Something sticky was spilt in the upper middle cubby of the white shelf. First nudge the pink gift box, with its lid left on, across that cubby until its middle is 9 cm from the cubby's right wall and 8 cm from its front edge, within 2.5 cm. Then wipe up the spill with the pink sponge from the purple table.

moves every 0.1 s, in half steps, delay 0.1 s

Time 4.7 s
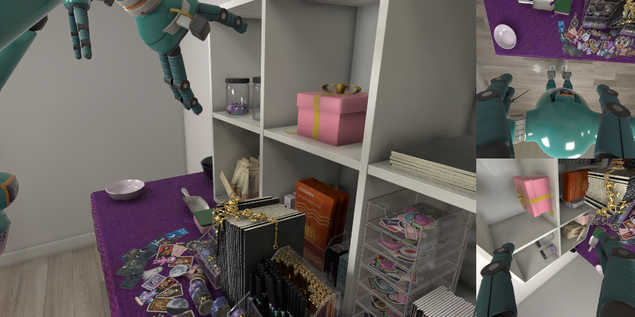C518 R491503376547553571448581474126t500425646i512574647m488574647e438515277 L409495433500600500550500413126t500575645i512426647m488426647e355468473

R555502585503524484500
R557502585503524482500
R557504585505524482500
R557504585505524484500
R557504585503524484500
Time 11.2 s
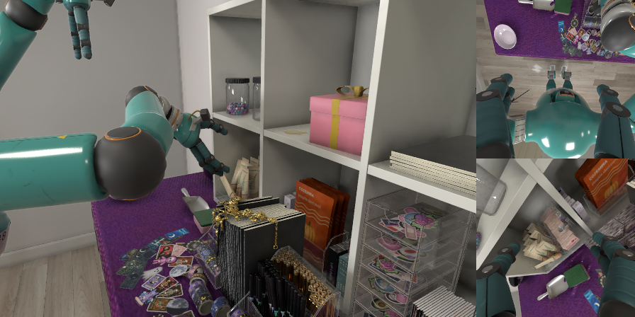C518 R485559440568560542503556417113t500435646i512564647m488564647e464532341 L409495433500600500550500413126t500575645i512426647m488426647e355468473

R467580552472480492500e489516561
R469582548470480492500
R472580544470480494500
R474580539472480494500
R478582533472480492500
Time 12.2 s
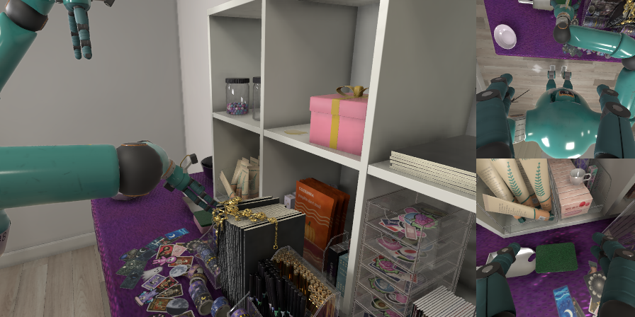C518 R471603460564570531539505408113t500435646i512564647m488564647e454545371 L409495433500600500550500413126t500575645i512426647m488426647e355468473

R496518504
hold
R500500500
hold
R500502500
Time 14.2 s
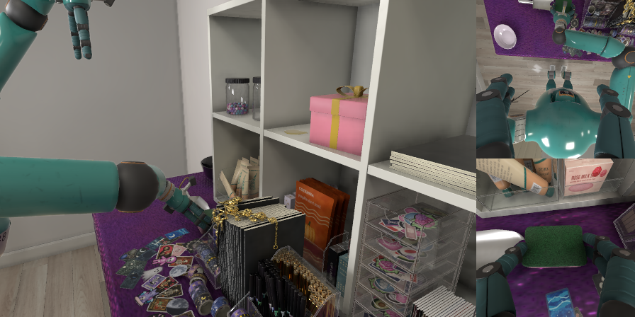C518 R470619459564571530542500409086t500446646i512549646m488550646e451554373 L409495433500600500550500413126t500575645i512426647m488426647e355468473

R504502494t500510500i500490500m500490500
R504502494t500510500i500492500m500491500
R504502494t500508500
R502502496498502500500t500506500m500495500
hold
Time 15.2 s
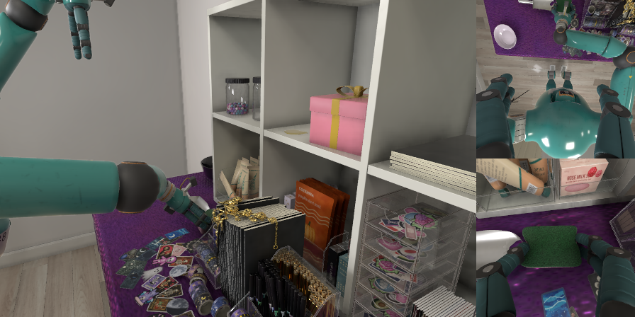C518 R470619458564571529542500409073t500450645i512539647m488541647e452554372 L409495433500600500550500413126t500575645i512426647m488426647e355469473

R498438498m500498500
R498416498
R502402494
R503400488
R511402477e517436473
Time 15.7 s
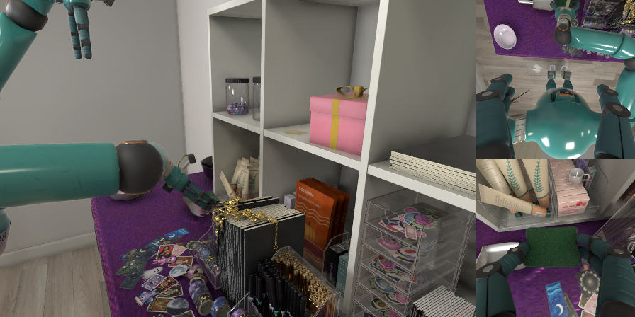C518 R471598457564571529542500409073t500450645i512539647m488541647e455544370 L409495433500600500550500413126t500575645i512426647m488426647e355468473

R518406467500500498500
R528412456502498498500m500498500
R533420448
R537422446
R537422446500498498500
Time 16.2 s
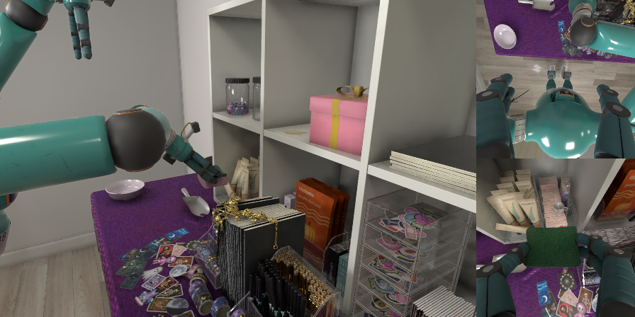C518 R478574446565570531543500410073t500450645i512539647m488542647e460529358 L409495433500600500550500413126t500575645i512426647m488426647e355469473

R535420444
R535422444
R537422444502500500500
R537424444502498498500
R535422444
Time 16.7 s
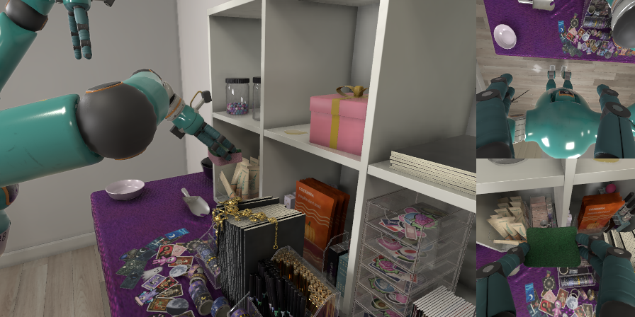C518 R488552431565568533544500410073t500450645i512539647m488542647e462518340 L409495433500600500550500413126t500575645i512426647m488426647e355469473

R537422444
R539422444500500500500
R543428448500498498500e487472449
R560450461e490480466
R573472476
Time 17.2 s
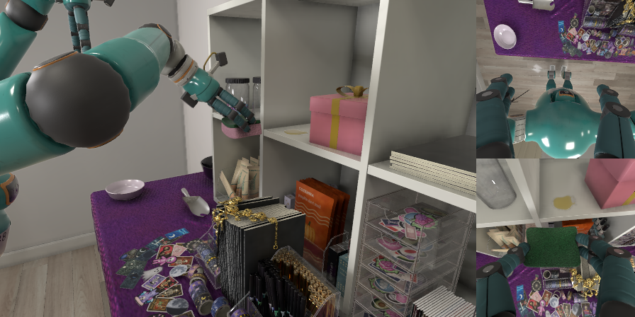C518 R500532416566567534546500411073t500450645i512539647m488542647e460510325 L409495433500600500550500413126t500575645i512426647m488426647e355468473

R565492488
R548500497
R522502501
R506500500
hold
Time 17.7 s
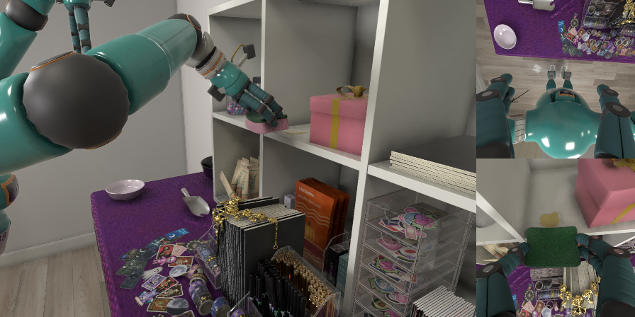C518 R512530414566567534546500411073t500450645i512539647m488542647e460510324 L409495433500600500550500413126t500575645i512426647m488426647e355468473

hold
R515502509
R533502518500500502500
R554502529498498506500
R566504535496498506500
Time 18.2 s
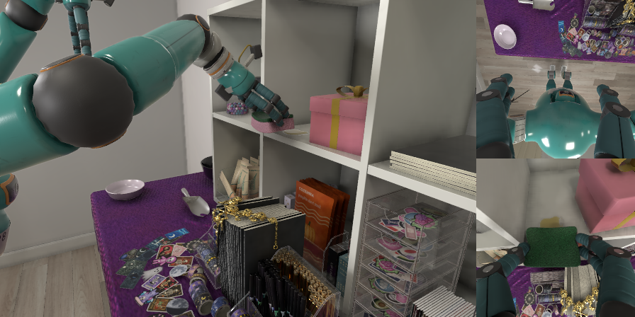C518 R517530417565568534546500411073t500450645i512539647m488542647e460511326 L409495433500600500550500413126t500575645i512426647m488426647e355468473

R564510535498500504500
R552516529498500502500
R533522518
R519524511500500500500
R521516513
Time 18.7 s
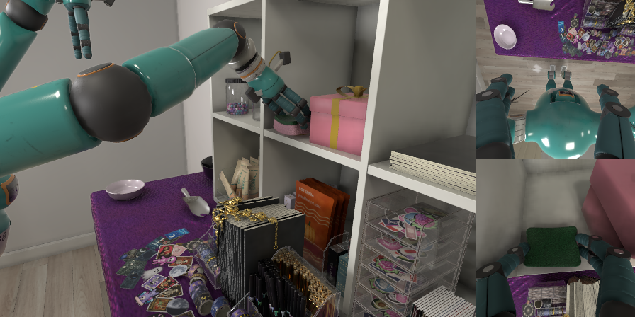C518 R531534424563571533547500412073t500450645i512539647m488542647e461513341 L409495433500600500550500413126t500575645i512426647m488426647e355468473

R527506517i500499500
R523504513i500499500
hold
R488502493500502500500
R469502482
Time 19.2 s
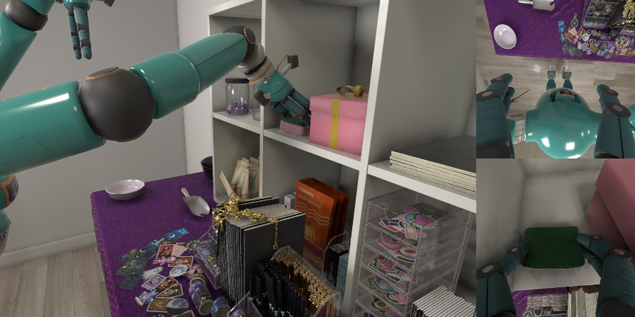C518 R535535426562571533547500411074t500450645i512540647m488542647e460514346 L409495433500600500550500413126t500575645i512426647m488426647e355468473

R463502480
R471502484500502500500
R502502500
R533502516498502500500
R547500526
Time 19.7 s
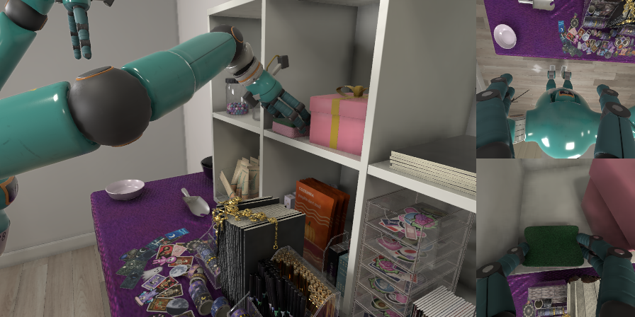C518 R530535424563571532545500411074t500450645i512540647m488542647e461514339 L409495433500600500550500413126t500575645i512426647m488426647e355468473

R547500524500502500500
R529500514
R506500500500504498500
R479500485
R459502474500504500500
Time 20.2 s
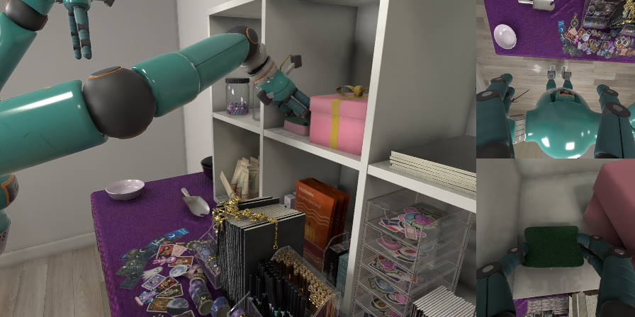C518 R537535427564570530543500410074t500450645i512540647m488542647e460514350 L409495433500600500550500413126t500575645i512426647m488426647e355468473

R456502470
R469502478500504500500
R500502498
R533502516500504502500
R551500525
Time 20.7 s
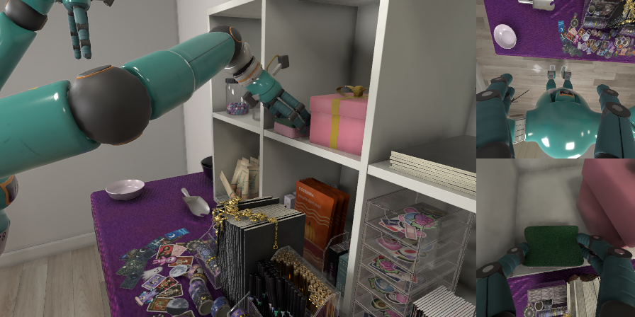C518 R531535423565570529540500408074t500450645i512540647m488542647e461514340 L409495433500600500550500413126t500575645i512426647m488426647e355468473

R556500527500504500500
R545500522
R529500512500506498500
R502500496500516498500
R477500481500526498500
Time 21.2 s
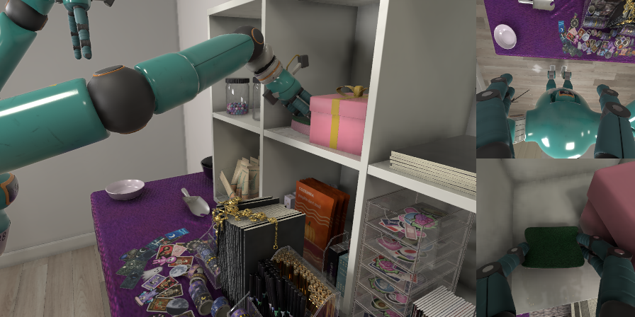C518 R541535428566571525535500406074t500450645i512540647m488542647e458514356 L409495433500600500550500413126t500575645i512426647m488426647e355468473

R462500470500530500500
R454502466500532500500
R456502470500528500500
R463500476500522500500
R469500482
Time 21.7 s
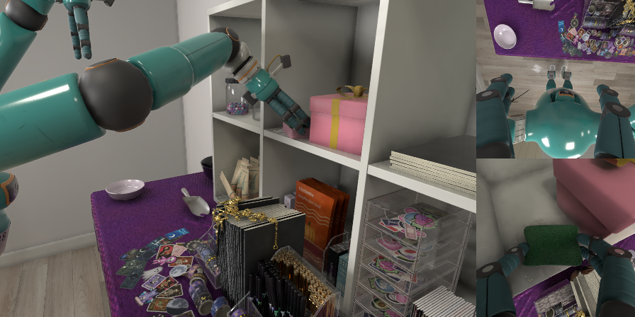C518 R531535420571570507510500400074t500450645i512540647m488542647e459512350 L409495433500600500550500413126t500575645i512426647m488426647e355468473

R473500483500504502500
R477492489
R480480493
R470472494500494498500
R455470490500488496500
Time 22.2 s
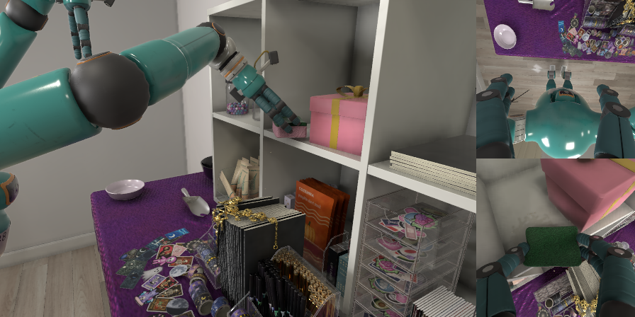C518 R524533416571571505507500400074t500450645i512540647m488542647e459510345 L409495433500600500550500413126t500575645i512426647m488426647e355468473

R445476487500482496500
R441484489500480496500
R451490491500484496500
R468494494500488496500
R486498497
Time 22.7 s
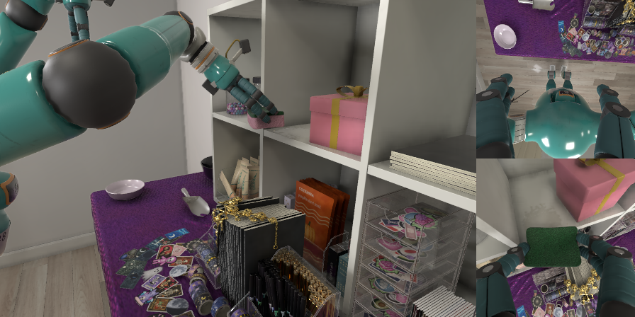C518 R510527413572567516522500402074t500450645i512540647m488542647e459507333 L409495433500600500550500413126t500575645i512426647m488426647e355468473

hold
hold
R500500502
hold
hold
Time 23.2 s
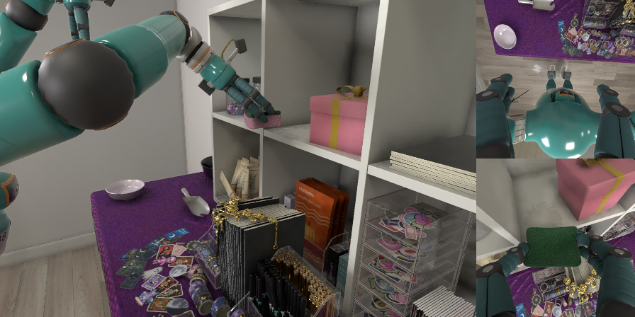C518 R509527413572567517523500403074t500450645i512540647m488542647e459507331 L409495433500600500550500413126t500575645i512426647m488426647e355468473

R484506503500498502500
R464514508500496502500
R445528517500494500500e500500500
R433544530500494500500e500500508
R440562545500492502500e505514526
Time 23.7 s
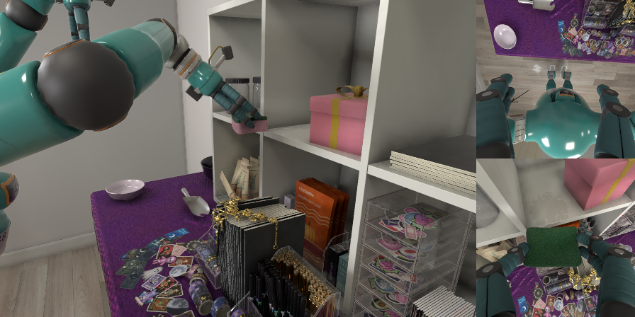C518 R500532416571567520527500404074t500450645i512540647m488542647e459507331 L409495433500600500550500413126t500575645i512426647m488426647e355468473

R455576554498492502500
R461584558498494502500
R463580560500494502500
R463580560500492502500
R463580560500492502500
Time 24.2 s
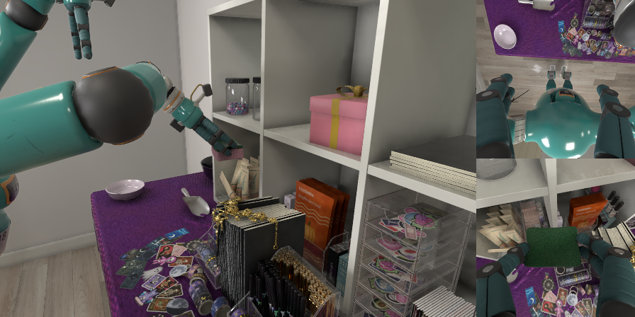C518 R488553431569569524533500405074t500450645i512540647m488542647e461514342 L409495433500600500550500413126t500575645i512426647m488426647e355468473

R463582560500494502500
R463582560500494502500
R463582558500494502500
R463582558500492500500
R467582556500492500500
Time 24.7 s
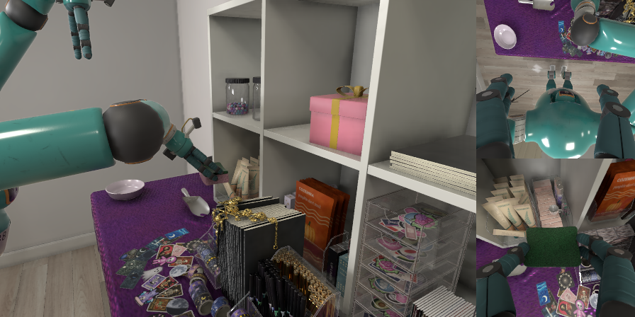C518 R477575447566570527538500408074t500450645i512540647m488542647e460526358 L409495433500600500550500413126t500575645i512426647m488426647e355468473

R471588550500494502500
R478596537500496502500
R485600525
R495600514500498500500
R498594508e489548515
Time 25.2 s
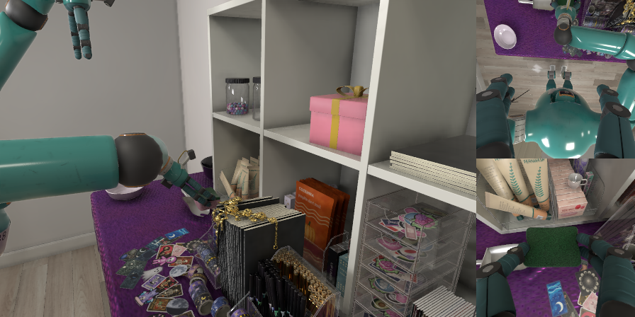C518 R470601457564571530542500409074t500450645i512540647m488542647e455540370 L409495433500600500550500413126t500575645i512426647m488426647e355468473

R500576504
R500554500
R502536500
R500528500i500499500
R500518500t500500501i500503500m500502500
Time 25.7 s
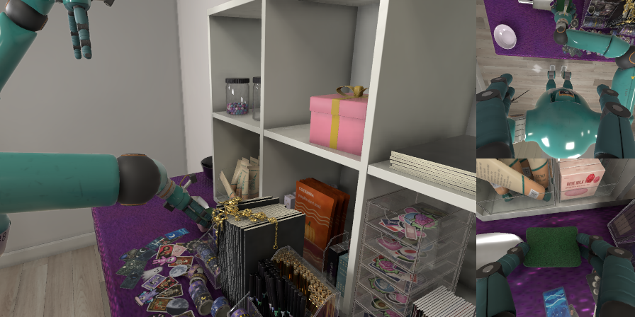C518 R471617458564571530542501409074t500450645i512540647m488542647e452551372 L409495433500600500550500413126t500575645i512426647m488426647e355468473

Rt500502500i500505500m500503500
Rt500494500i500515500m500513500
R500498500t500486500i500523500m500521500
R500484500t500484500i500523499m500523499
R500466500t500487499i500512499m500512499
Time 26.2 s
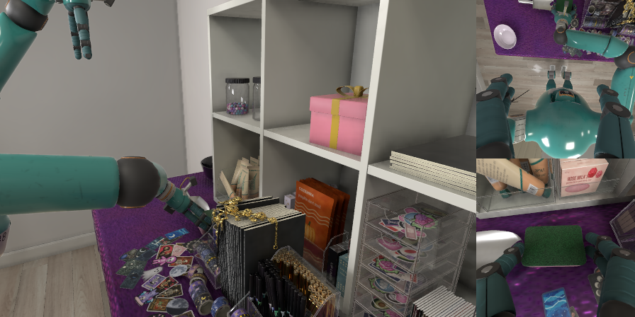C518 R470618458564571530542501409102t500440646i512559647m488559647e452552373 L409495433500600500550500413126t500575645i512426647m488426647e355469473

R498446498t500494499i500503499m500503499
R492430494t500499500i500499500m500498500
R483424491t500502500
R475428487
R477444487
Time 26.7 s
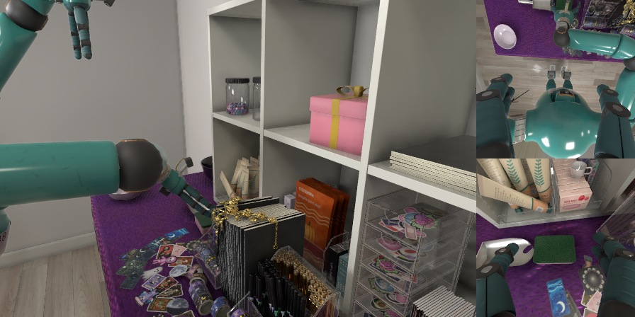C518 R468601457564571530542501409116t500432645i512566647m488566647e455543371 L409495433500600500550500413126t500575645i512426647m488426647e355469473

R485464491
R492484496
hold
hold
hold
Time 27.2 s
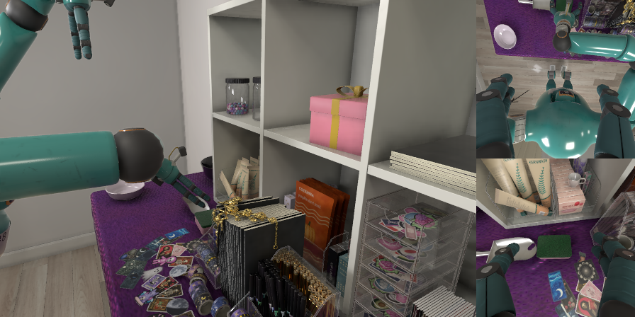C518 R465595455564571530542500409115t500433645i512566647m488566647e455538369 L409495433500600500550500413126t500575645i512426647m488426647e355469473

hold
hold
hold
hold
hold
